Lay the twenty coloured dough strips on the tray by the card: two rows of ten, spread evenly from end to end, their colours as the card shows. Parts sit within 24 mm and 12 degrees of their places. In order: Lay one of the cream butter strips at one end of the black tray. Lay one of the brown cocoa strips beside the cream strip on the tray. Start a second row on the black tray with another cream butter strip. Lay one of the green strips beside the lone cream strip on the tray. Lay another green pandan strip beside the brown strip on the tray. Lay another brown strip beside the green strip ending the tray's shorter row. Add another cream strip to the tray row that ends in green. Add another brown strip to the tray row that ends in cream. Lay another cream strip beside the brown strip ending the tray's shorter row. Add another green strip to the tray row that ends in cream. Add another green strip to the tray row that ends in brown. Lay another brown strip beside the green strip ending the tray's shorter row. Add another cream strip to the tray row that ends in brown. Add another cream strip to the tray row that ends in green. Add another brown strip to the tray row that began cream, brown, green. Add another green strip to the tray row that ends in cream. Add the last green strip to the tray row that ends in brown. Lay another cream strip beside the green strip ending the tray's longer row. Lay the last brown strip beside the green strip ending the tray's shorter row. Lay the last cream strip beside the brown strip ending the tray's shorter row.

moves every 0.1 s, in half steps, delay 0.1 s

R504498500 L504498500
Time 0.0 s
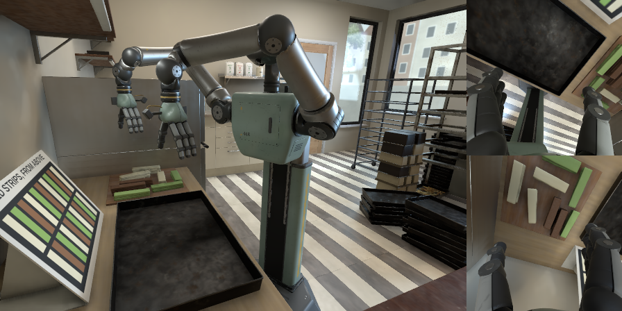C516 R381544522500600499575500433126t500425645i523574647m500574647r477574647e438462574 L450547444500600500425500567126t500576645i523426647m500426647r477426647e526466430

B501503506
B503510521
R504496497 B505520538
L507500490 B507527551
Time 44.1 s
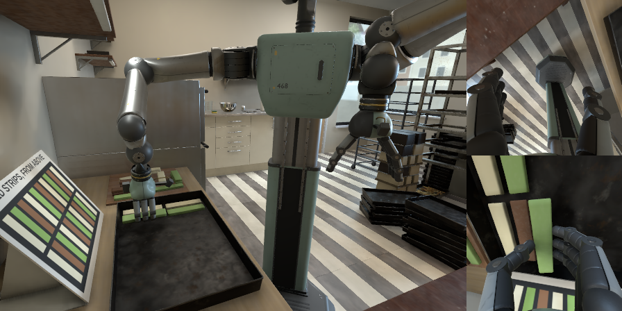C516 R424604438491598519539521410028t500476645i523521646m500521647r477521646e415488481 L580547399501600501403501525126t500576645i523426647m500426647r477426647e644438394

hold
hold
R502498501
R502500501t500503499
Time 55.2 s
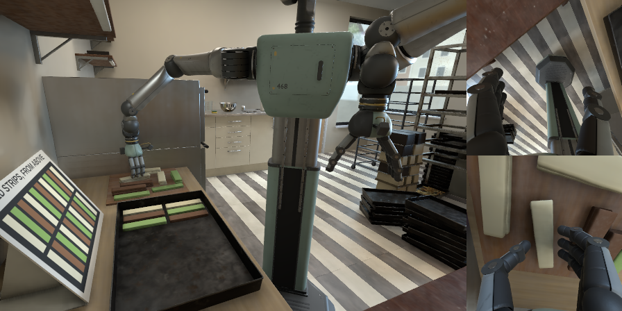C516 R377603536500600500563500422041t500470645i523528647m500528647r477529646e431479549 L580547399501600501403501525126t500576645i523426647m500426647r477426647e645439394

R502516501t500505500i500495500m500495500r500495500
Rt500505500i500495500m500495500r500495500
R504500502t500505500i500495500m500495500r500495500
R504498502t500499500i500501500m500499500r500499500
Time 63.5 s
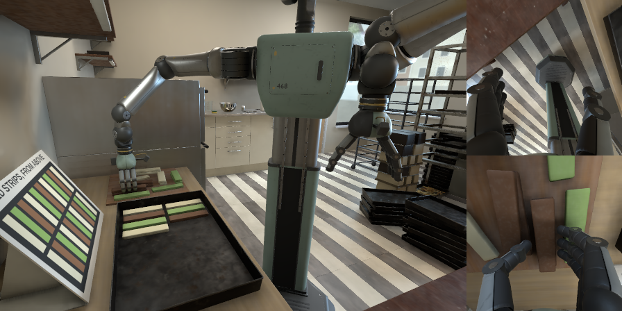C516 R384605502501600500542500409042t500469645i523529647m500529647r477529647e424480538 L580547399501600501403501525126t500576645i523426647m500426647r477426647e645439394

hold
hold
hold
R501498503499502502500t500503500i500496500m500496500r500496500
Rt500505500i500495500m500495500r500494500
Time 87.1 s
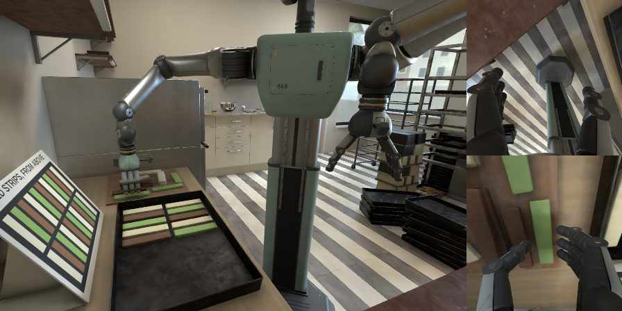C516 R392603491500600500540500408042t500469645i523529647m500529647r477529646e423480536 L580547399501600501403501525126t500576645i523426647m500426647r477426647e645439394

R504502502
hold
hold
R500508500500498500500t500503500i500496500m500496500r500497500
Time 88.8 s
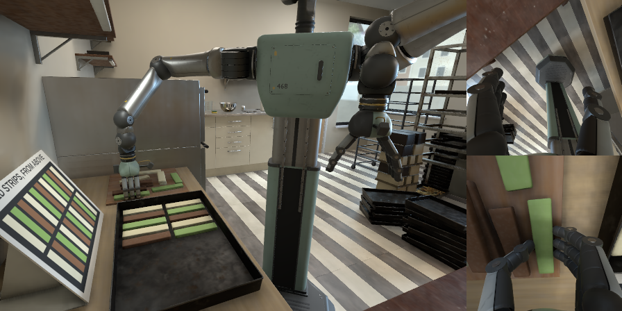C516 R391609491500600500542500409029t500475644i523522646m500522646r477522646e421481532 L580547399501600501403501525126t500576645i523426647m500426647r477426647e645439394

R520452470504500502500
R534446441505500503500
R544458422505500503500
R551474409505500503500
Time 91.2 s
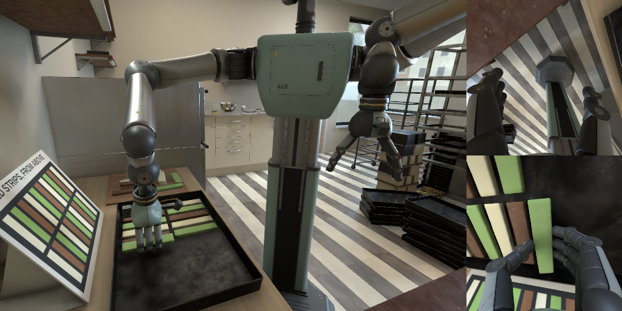C516 R439605404491598519539521410028t500475644i523521646m500521646r477521646e429493449 L580547399501600501403501525126t500576645i523426647m500426647r477426647e645439394

R502500501i500499500m500499500
R500510500501500498500t500501500r500499500
R500518500t500499500i500501500m500501500r500501500
R499516502
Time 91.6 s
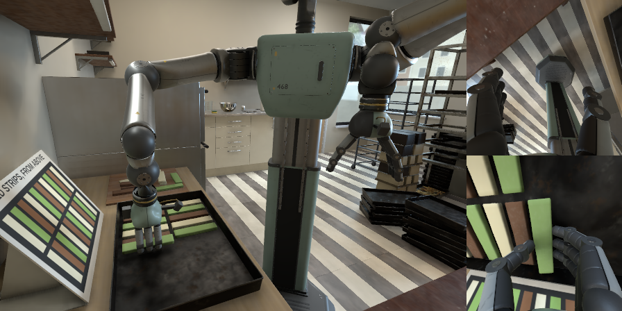C516 R439606404492598519539521410028t500475644i523521647m500521646r477521646e429494449 L580547399501600501403500525126t500576645i523426647m500426647r477426647e645439394

R502508501t500499500i500501500m500501500r500502500
Rt500498500i500502500m500502500
R503492499t500496500i500504500m500504500r500504500
R501478503t500495500i500506500m500506500r500505500
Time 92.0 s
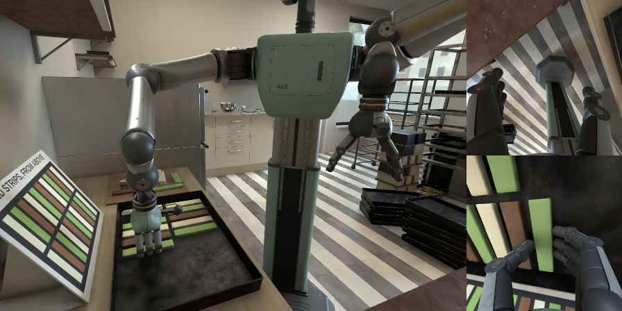C516 R439609404492598519539521410031t500474645i523522647m500522647r477523646e430495448 L580547399501600501403501525126t500576645i523426647m500426647r477426647e645439394

R497466510t500497500r500505500
R485456537498502499500t500498500i500504500
R473454567496502498500m500502500e455466571
R462464588495502497500e451468587
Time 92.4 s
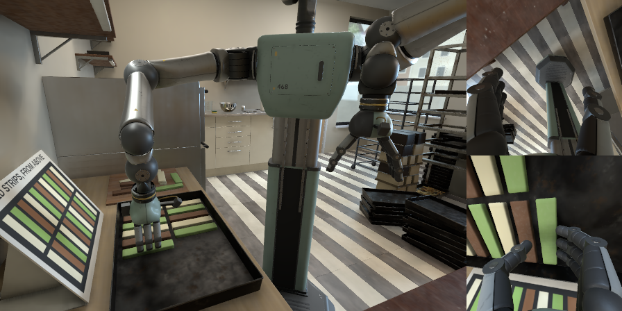C516 R438603407492598519539520410040t500470645i523528647m500528647r477528646e426491453 L580547399501600501403500525126t500576645i523426647m500426647r477426647e645439394

R457480597496502498500
R457492599496504498500
R458496595496504498500
R459498598496502498500
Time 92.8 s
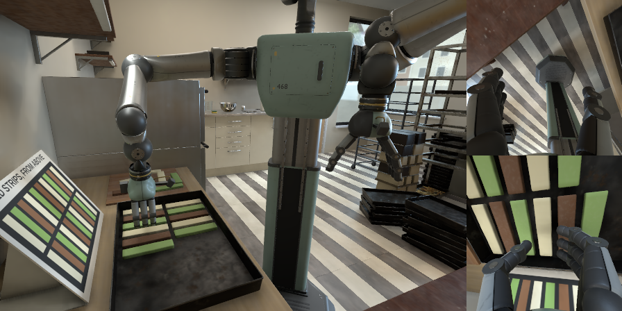C516 R427598430494599515537516408041t500470645i523529647m500529647r477529646e415486481 L580547399501600501403501525126t500576645i523426647m500426647r477426647e645438394

R457496599495502497500
R456498601495502497500
R457498597496502500500
R460498596496504500500
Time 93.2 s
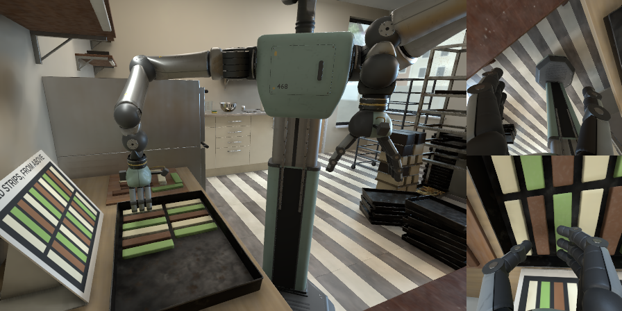C516 R417598451496599511536512407041t500470645i523529647m500529647r477529646e414483506 L580547399501600501403501525126t500576645i523426647m500426647r477426647e645439394

R458496600496504498500
R457498597495502497500
R456498596495502497500
R457498599496504500500e533488582
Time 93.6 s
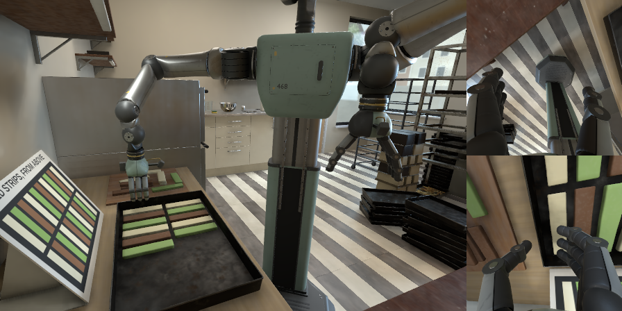C516 R408597469497600508534509406041t500470645i523529647m500529647r477529646e417481522 L580547399501600501403501525126t500576645i523426647m500426647r477426647e645439394

R457498597496504500500e532490574
R457498597496502498500e534490566 Le501502498
R457498597496502498500e530492556
R457500597494502499500
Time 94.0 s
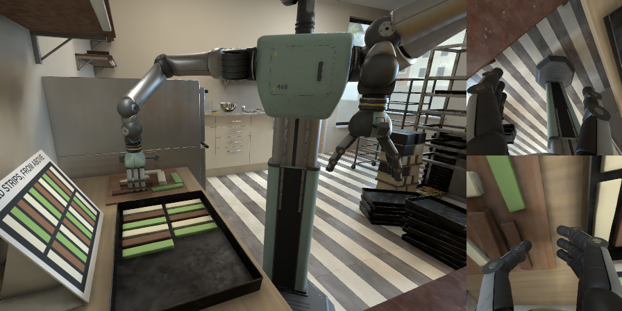C516 R397597494499600505532505405041t500470645i523529647m500529647r477529646e426478542 L580547399501600501403501525126t500576645i523426647m500426647r477426647e645439394

R457502597494502499500
R460504587
R468506571498502499500
R482510545498502499500
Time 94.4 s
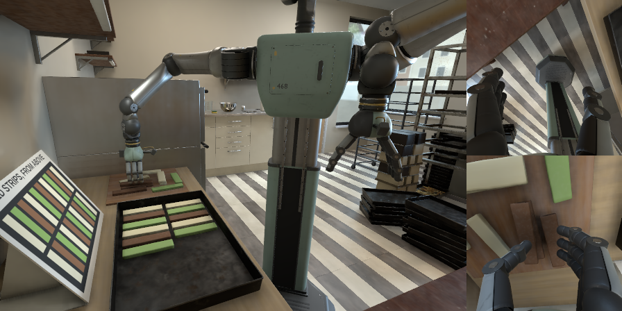C516 R389598511500600502531501405041t500470645i523529647m500529647r477529646e430476548 L580547399501600501403501525126t500576645i523426647m500426647r477426647e645439394

R494512521
R498508508
hold
hold
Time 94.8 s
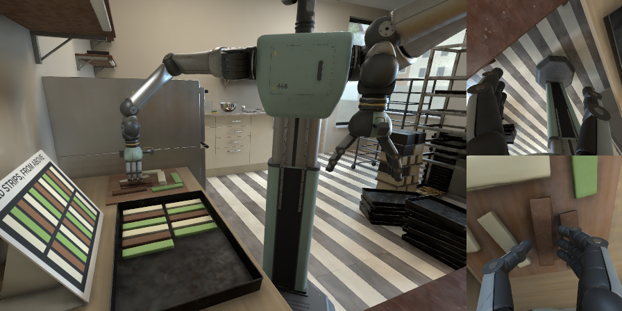C516 R386601518501600501530500405041t500470645i523529647m500529647r477529646e430476548 L580547399501600501403501525126t500576645i523426647m500426647r477426647e645439394

R504510502499500502500t500501500i500498500m500498500r500499500
R503520504t500505500i500495500m500495500r500495500
R503520504497500501500
R502514501i500495500m500495500r500495500e496512498
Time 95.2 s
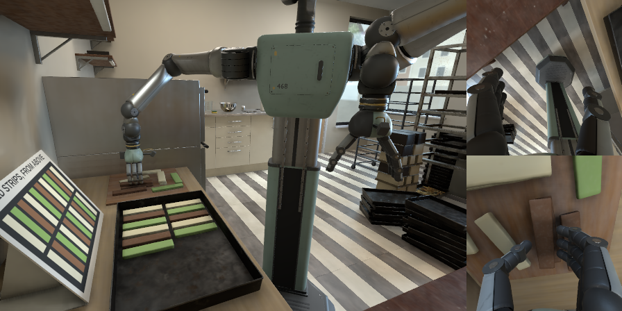C516 R386604518500600500530500405037t500472645i523526647m500526647r477526646e429477547 L580547399501600501403501525126t500576645i523426647m500426647r477426647e645439394

R504508502t500504500i500495500m500495500r500495500
Rt500501500i500495500m500495500r500495500
Rt500499500i500495500m500498500r500501500
Rt500503499i500499499r500500499
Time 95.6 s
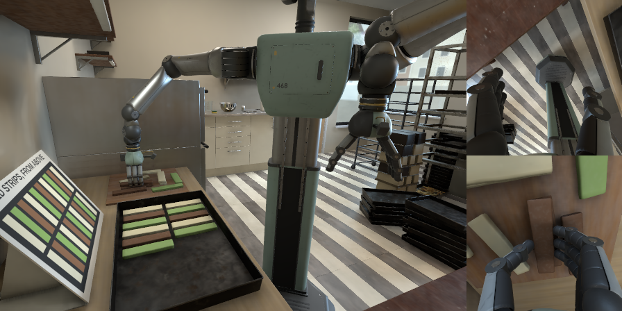C516 R386606518500600499530499405031t500474645i523523647m500523647r477523647e429478547 L580547399501600501403501525126t500576645i523426647m500426647r477426647e645439394

Rt500505498r500499499
Rt500506499
Ri500499500m500499499r500498500
R502496501i500498500
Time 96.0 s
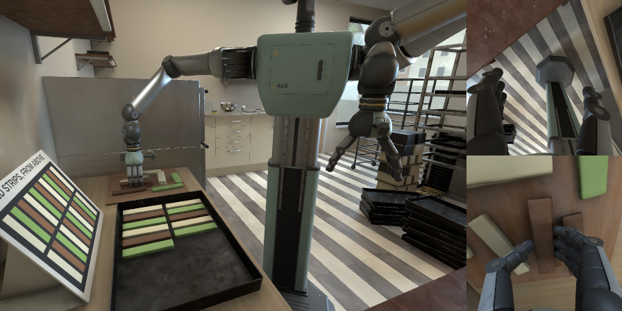C516 R386606518500600499530500405030t500475644i523523646m500523647r477523646e429478547 L580547399501600501403501525126t500576645i523426647m500426647r477426647e645439394

R504484497m500498500
R509470491502498501500i500497499m500497499
R531462471504498502500
R552460446504498502500
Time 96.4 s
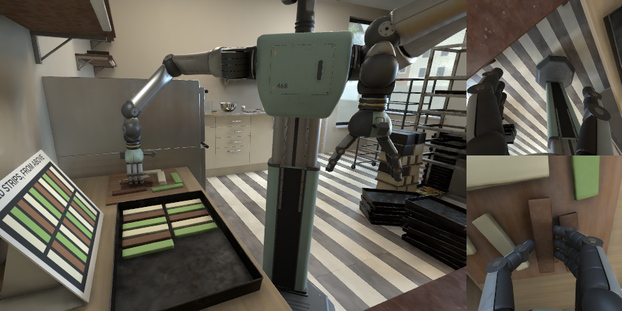C516 R387602516499600500531501405029t500476645i523522646m500522646r477523646e430477548 L580547399501600501403501525126t500576645i523426647m500426647r477426647e645439394

R565472430504498502500e503500504
R570484423504498502500
R571492422504498502500
R573496423504498500500
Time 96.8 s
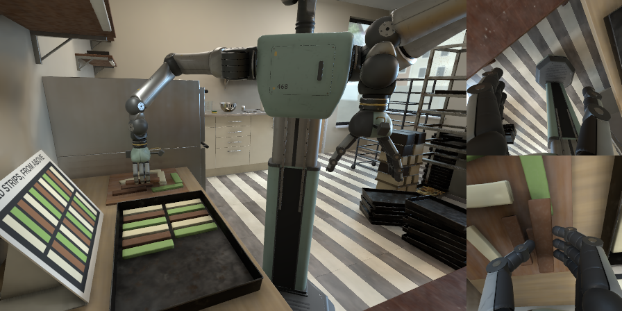C516 R401597501498600503532504405028t500476645i523522646m500522646r477522646e431476549 L580547399501600501403501525126t500576645i523426647m500426647r477426647e645439394

R572498424504498500500
R572498424504498500500m500498500r500497499
R573498423504498502500
R573498423504498502500
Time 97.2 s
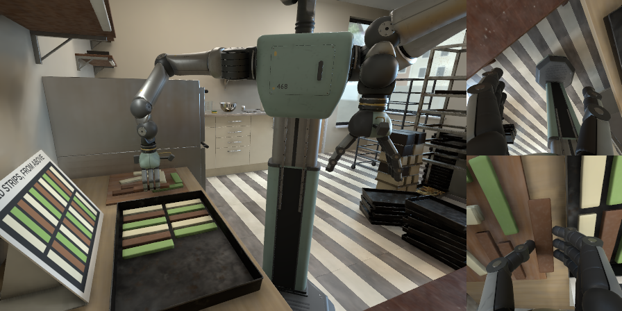C516 R418597482497600507534508406028t500476645i523522646m500522646r477522646e422478535 L580547399501600501403501525126t500576645i523426647m500426647r477426647e645439394

R570496423504498500500
R570496423504498500500
R573498423504496502500
R573498423504496502500e479518377
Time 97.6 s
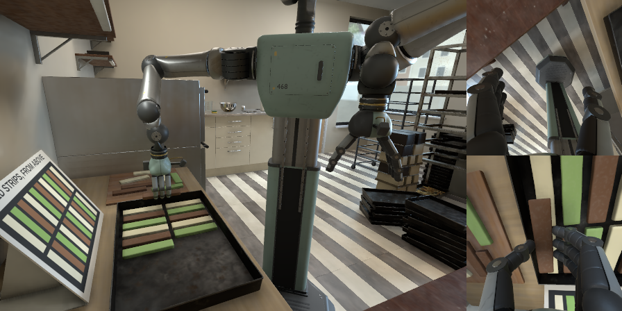C516 R434597464495599510536511407028t500476645i523521646m500521646r477521646e415483513 L580547399501600501403501525126t500576645i523426647m500426647r477426647e645439394

R570498423504498502500e489514371
R570498423504498502500
R569498425506498501500
R570498423
